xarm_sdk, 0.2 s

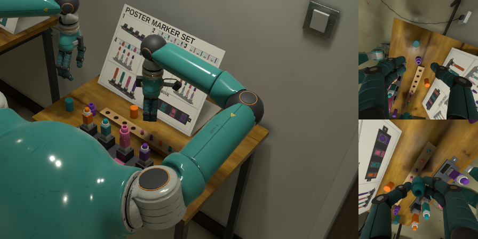R 474 2 138, 1 1 -100, -90 -43 -1, 21, tips 0 -21 145, 12 17 146, -12 17 146. L 489 295 172, 1 1 -100, 100 8 1, 51, tips 0 34 146, 12 -34 147, -12 -34 147. Base. Camera -436 -502 1069, 67 30 -67, 47 -88 7
right.set_servo_cartesian([474.3, 1.8, 138.0, -179.2, 0.5, -64.5])
right.set_gripper_position(139)
right.move_thumb(0.0, -20.9, 145.1)
right.move_index(11.5, 16.7, 146.1)
right.move_middle(-11.5, 16.7, 146.4)
left.set_servo_cartesian([488.9, 294.9, 172.0, 179.5, -0.3, 94.8])
left.set_gripper_position(345)
left.move_thumb(0.0, 34.4, 145.6)
left.move_index(11.5, -33.9, 146.9)
left.move_middle(-11.5, -33.7, 147.2)
base.move(0.0, 0.0, 0.0)

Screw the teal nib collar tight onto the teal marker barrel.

right.set_servo_cartesian([444.3, 46.2, 151.0, -179.5, 0.9, -44.0])
right.set_gripper_position(40)
right.move_thumb(0.0, -9.5, 140.5)
right.move_index(11.5, 7.6, 143.0)
right.move_middle(-11.5, 7.0, 142.7)
left.set_servo_cartesian([488.9, 295.0, 172.0, 179.5, -0.2, 94.8])
left.set_gripper_position(348)
left.move_thumb(0.0, 35.5, 145.5)
left.move_index(11.5, -34.0, 146.9)
left.move_middle(-11.5, -33.9, 147.1)
base.move(-0.2, -0.1, 0.0)
